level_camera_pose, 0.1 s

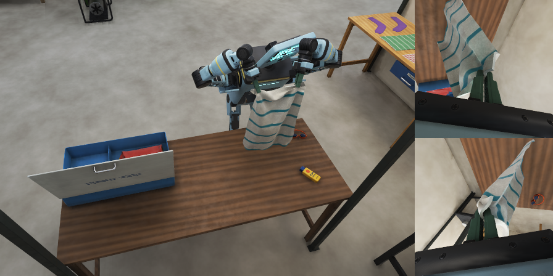R 290 920 1143, 40 82 -42, -12 50 86, 4. L 508 919 1193, -17 82 -54, 29 -49 -82, 5. Base. Camera 1488, 2 75 66, 100 -3 0
R572730536540582458488550586004 L627730548483582446529451418005 B500500500

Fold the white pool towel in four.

R572730536541581458488550586000 L627730548484582445530451418003 B492468500
